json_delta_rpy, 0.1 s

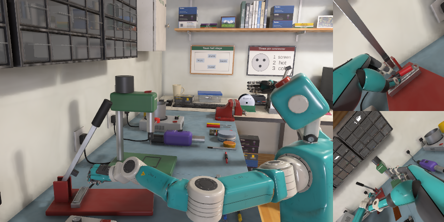R 316 -93 341, -12 99 11, 98 13 -11, 63, tips 10 -8 81, 14 69 82, 3 70 83, -8 70 80, -19 69 68. L 417 504 80, 60 15 -78, -53 -66 -53, 3, tips 11 -18 83, 11 -34 83, 4 -29 45, -7 -27 40, -14 -26 36. Camera -302 754 455, 80 -56 -22, -57 -82 1

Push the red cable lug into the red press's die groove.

{"left": {"position": {"x": 3.4, "y": 5.9, "z": -5.0}, "rotation": {"roll": -2.2, "pitch": 0.7, "yaw": 3.3}, "grip": 0.00}}
